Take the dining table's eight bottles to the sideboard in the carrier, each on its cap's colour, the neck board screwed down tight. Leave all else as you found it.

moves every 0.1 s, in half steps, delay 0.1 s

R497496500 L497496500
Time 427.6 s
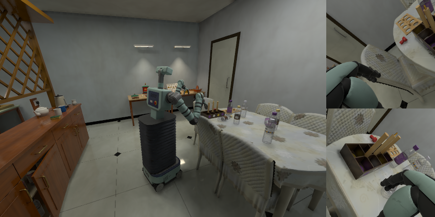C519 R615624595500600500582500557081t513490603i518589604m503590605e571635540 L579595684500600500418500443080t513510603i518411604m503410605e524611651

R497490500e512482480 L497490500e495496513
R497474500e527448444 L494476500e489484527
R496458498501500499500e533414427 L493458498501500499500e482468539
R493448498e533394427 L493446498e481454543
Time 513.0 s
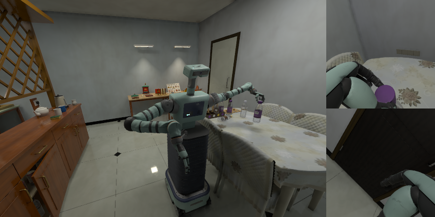C519 R521626381500600500530500405081t513490603i518589604m503590605e443586429 L743594549480582447407501537017t514481604i513441605m505462553e663583576

hold
hold
hold
R497490503 L499490501
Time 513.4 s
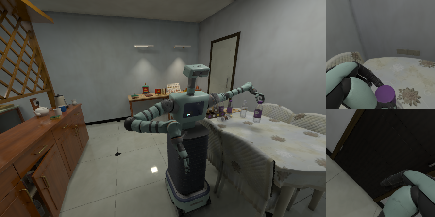C519 R521626381500600500530500405081t513490603i518589604m503590605e443586429 L743594549480583447407501537017t514481604i513441605m505462553e663583576

R497478503e499476501 L497478503e497482506
R497466500e501462504 L497468503e497468511
R496456501e501454507 L497458503499500499500e495460513
R497450503e501452507 L496450504e497456511
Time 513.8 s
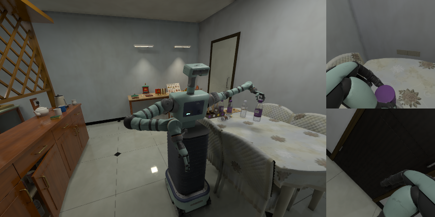C519 R521621380500600500530500405081t513490603i518589604m503590605e443581429 L743590549480583447407501537017t514481604i513441605m505462553e663579577

R497444503e503450506 L497442503e500450508
R499448501e503450506 L497446500e500450508
R497456500e503456506 L497454500e500456508
R497458500e503460506 L497456500e501460507
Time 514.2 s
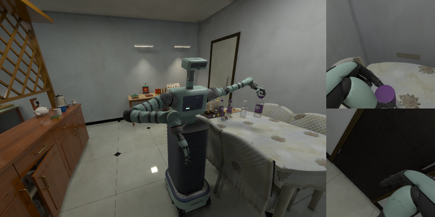C519 R520610381500600500530500405081t513490603i518589604m503590605e444570431 L743579550480582447407502537017t514481604i513441605m505462553e662568579

R497456500e501456504 L497452500e500458506
R497462500e501462504 L497458500e500462506
R500466500e501468504 L497464500e500466506
R500462500e501462504 L499460499e501462504
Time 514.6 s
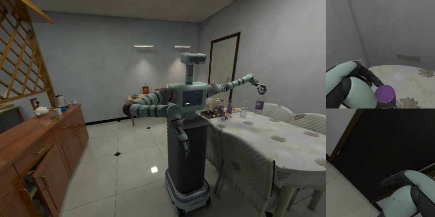C519 R520601381500600500530500405081t513490603i518589604m503590605e444561432 L743570550480582447407501537017t514481604i513441605m505462553e662559581

R497460500e501460504 L499456499e501460504
R497460500e501462504 L497458500e501460504
R497460500e501460504 L497458500e501460504
R497456500e501454504 L497454500e501456504
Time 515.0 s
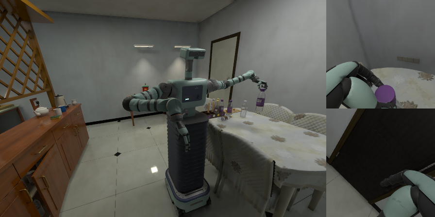C519 R521592381500600500530500405081t513490603i518589604m503590605e444552432 L743561550480582447407501537017t514481604i513441605m505462553e662550582

R499458499e503456503 L497454500e500456503
R499458499e501456501 L499454499e500456503
R497464500e501460501 L499460499e501460501
R497472500e503468503 L499470499501500501500e500468500
